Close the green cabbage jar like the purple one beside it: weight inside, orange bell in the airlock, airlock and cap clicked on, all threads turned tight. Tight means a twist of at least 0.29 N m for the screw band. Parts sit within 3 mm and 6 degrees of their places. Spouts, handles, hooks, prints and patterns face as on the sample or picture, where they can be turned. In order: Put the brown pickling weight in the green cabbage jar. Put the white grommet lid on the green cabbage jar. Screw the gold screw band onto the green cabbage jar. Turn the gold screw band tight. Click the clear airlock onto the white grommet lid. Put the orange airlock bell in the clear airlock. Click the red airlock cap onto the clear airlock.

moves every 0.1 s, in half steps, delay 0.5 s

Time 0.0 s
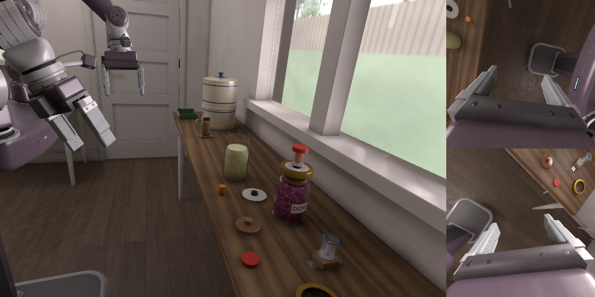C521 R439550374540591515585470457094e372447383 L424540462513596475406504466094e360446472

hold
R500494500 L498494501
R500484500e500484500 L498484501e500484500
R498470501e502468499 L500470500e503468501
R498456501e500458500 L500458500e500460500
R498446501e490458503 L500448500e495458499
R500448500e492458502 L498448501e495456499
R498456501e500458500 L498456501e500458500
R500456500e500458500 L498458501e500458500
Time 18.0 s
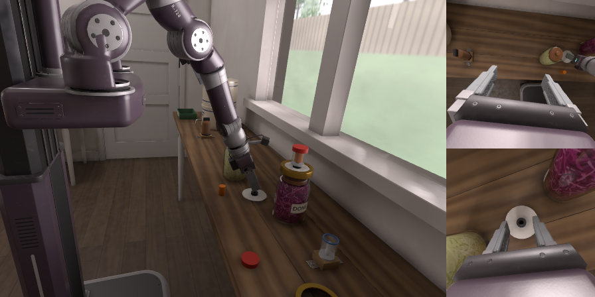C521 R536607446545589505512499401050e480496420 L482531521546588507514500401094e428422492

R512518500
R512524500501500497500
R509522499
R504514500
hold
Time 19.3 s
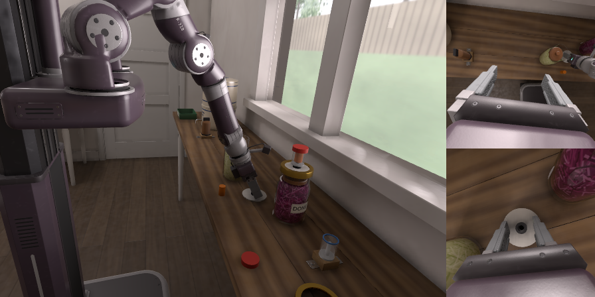C521 R538613446546588506512500401048e481504420 L482531521546588507514500401094e428422492

hold
R499486498
R499466498500498500500
R499442498500496500500
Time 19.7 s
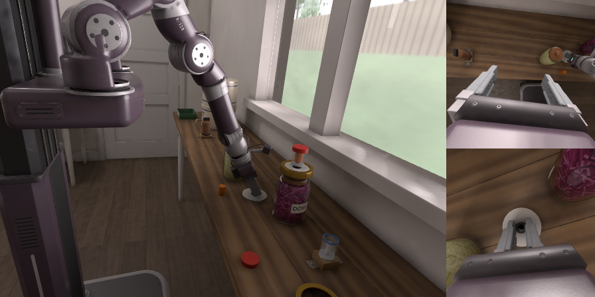C521 R538613446547588506512500401023e481504420 L482531522546588507514500401094e428422492

R498422501500496500500
R495408503500494500500
R494400506500492500500
R493400509498490501500
R492402514498488501500
R485404525498484501500
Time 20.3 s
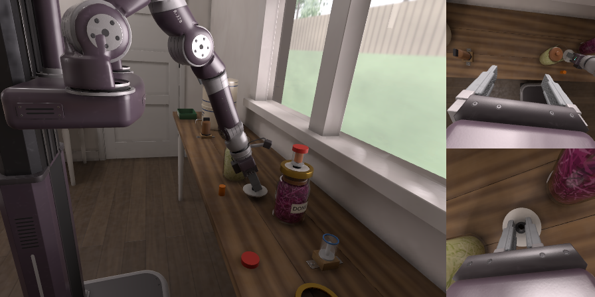C521 R538606446547588507514501401023e481497419 L482531522546588507514500401094e428422492

R478410537500482500500
R468436552500480500500
R464464561501478502500
R472486551501482502500
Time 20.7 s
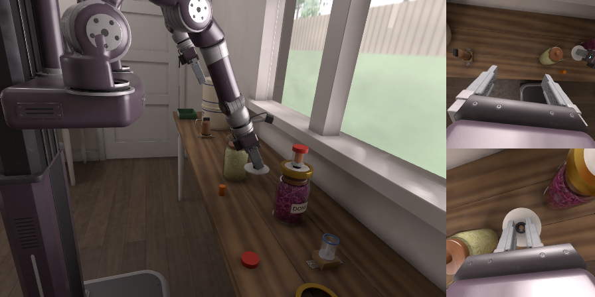C521 R537586448546588510520500402023e479478418 L482531521546588507514500401094e428422492

R482500532500488500500
R490502515
R494500506
hold
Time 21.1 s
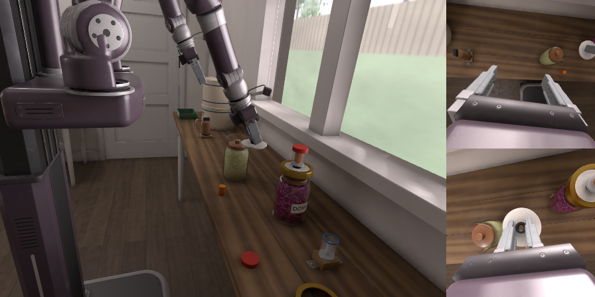C521 R533568456545588515532500405023e476461420 L482531521546588507514500401094e428422492

R497498499
hold
hold
hold
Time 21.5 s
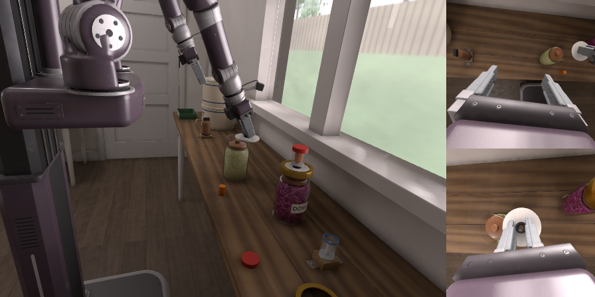C521 R529567464543588519541500409023e475460423 L482531522546588507514500401094e428422492

R496498509
R490498522
R485498537500498500500
R482500548
R479502552
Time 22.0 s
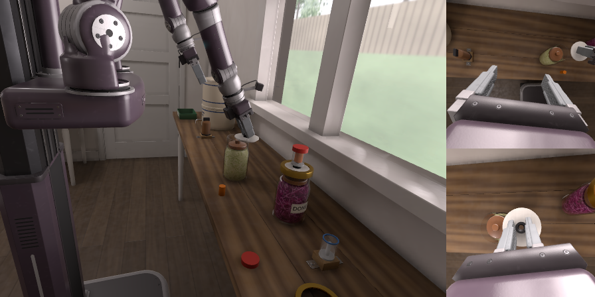C521 R529567464543588519541500409023e475460424 L482531522546588507514500401094e428422492

R480504549
R483506542
R487510533
R493514516
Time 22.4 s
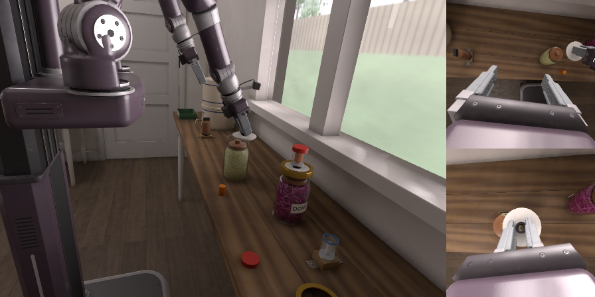C521 R527567471543588519542500409023e474461427 L482531521546588507514500401094e428422492

R498516504
R499516498
R498516497
R497514495
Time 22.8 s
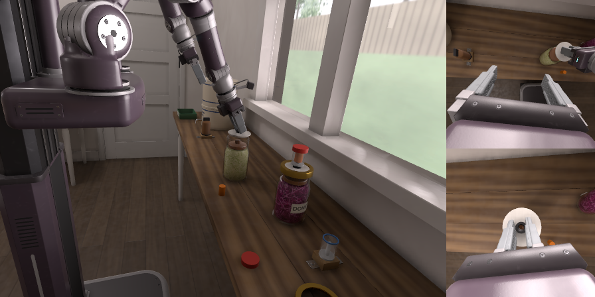C521 R523569481543588519542500409023e473463434 L482531522546588507514500401094e428422492

hold
hold
R498504497
R497496495
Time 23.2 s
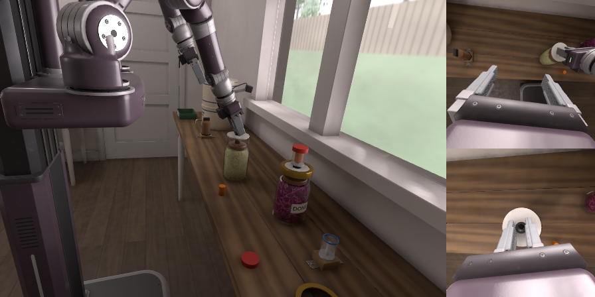C521 R523572483543588520542500409023e473466436 L482531521547588507514500401094e428422492

R499494494
R499494494
R499498494
R498504497
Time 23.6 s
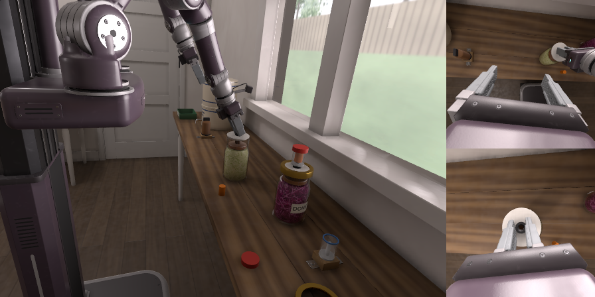C521 R523572483543588521541501409023e473467436 L482531521547588507514500401094e428422492

R499508498
R499510498
hold
hold
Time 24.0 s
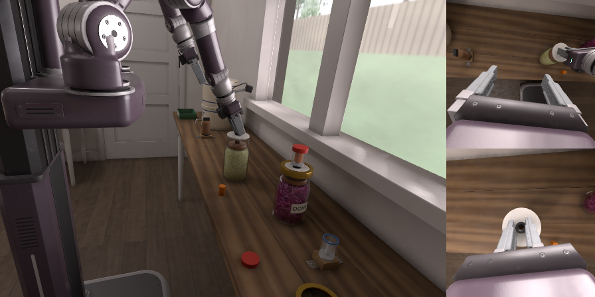C521 R523572482543588519542500409023e473466436 L482531522546588507514500401094e428422492

R499498498500500500500
hold
hold
hold
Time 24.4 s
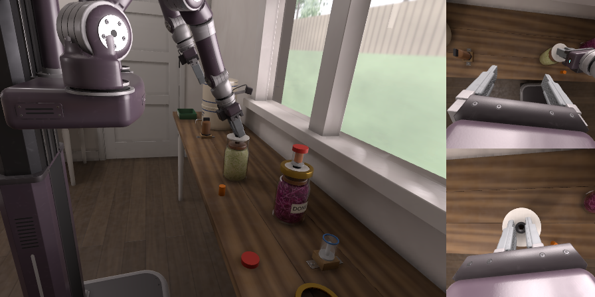C521 R523573482543588519542499409023e473467436 L482531522546588507514500401094e428422492

R498498497500500500518
hold
R499498498
R499486498503500501500
R499470494
R504452475496506500500
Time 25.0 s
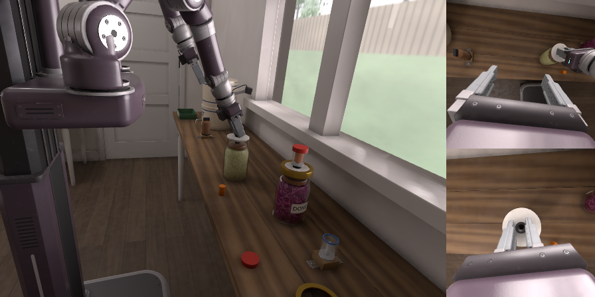C521 R523573482543588519542499409023e473467436 L482531522546588507514500401094e428422492

R508438451489510502500
R514448422484516505500
R520466397482522506504
R524486388482526506500
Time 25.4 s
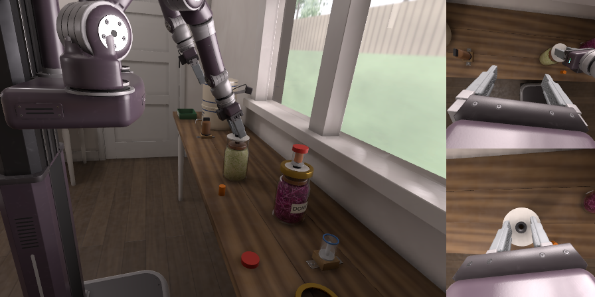C521 R523572482543588519542500409041e473466436 L482531522546588507514500401094e428422492

R524496384482528506506
R523504382483530507500
R521508383486530511506
R521512383488530512500
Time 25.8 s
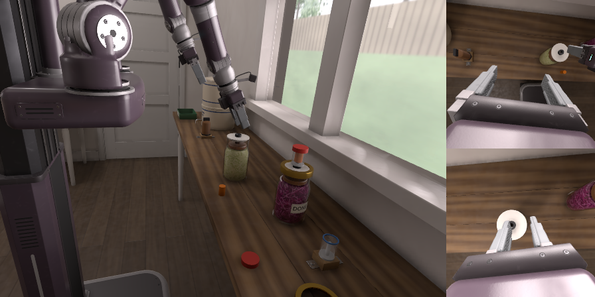C521 R525561473543590511535495407041e473455432 L482531522547588506514500401094e428422492

R521516386488530512507
R520520388491530512500
R520522388494532513507
R519524391497532511500
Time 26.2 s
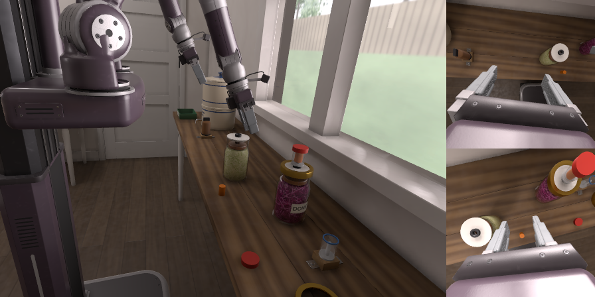C521 R530560449538592492517485403050e478451425 L482531522546588506514500401094e428422492

R520526393500532512508
R519528395503530510500
R519530395505530509507
R520534397507530508500
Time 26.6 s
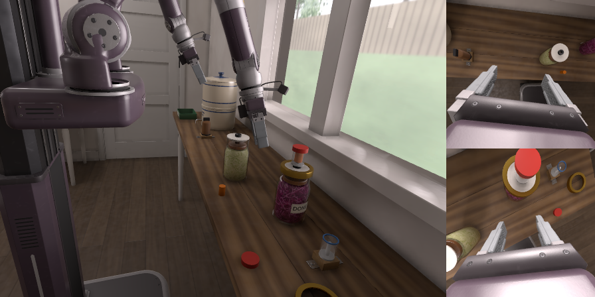C521 R535564424526594478496479402063e487451417 L482531522547588507514500401094e428422492

R521536399511528507507
R521540399512526505500
R522542403513526502500
R523548405514524501500
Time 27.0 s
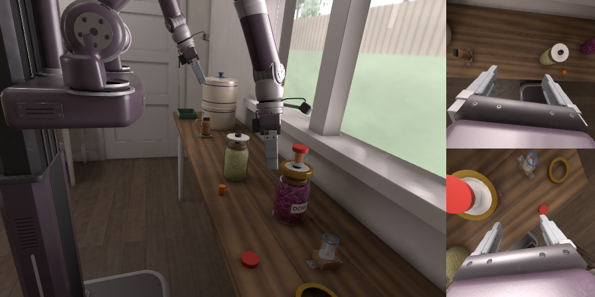C521 R539570401512596475476478405078e497455405 L482531521547588507514500401094e428422492

R522552408514522501500
R521560413513520499500
R519568419514520496500
R518574431513516495500
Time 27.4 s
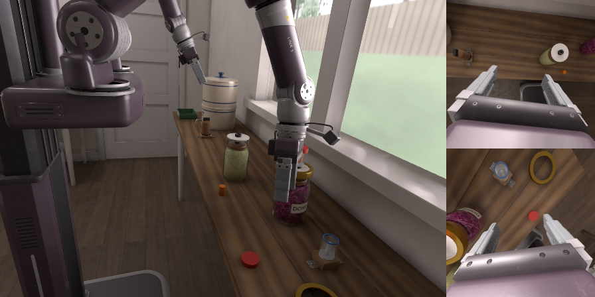C521 R544578379501598481458483411092e506462389 L482531521547588507514500401094e428422492

R514580445510512494500
R506568466
R501548486501502497500
R500526496
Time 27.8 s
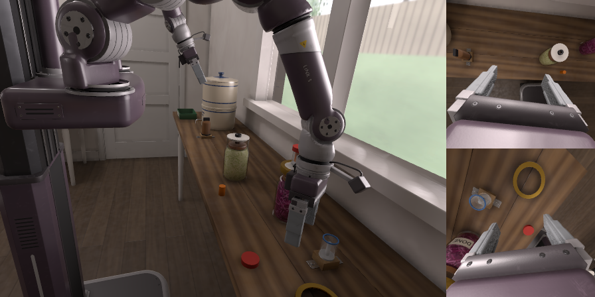C521 R548589360497600492443492418092e511474373 L482531521547588507514500401094e428422492

R498510501
R498500501
hold
hold
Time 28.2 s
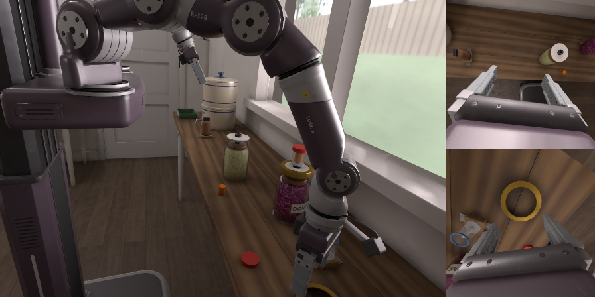C521 R551605348499600501436500423092e513491362 L482531521546588507514500401094e428422492

hold
hold
hold
R498498501
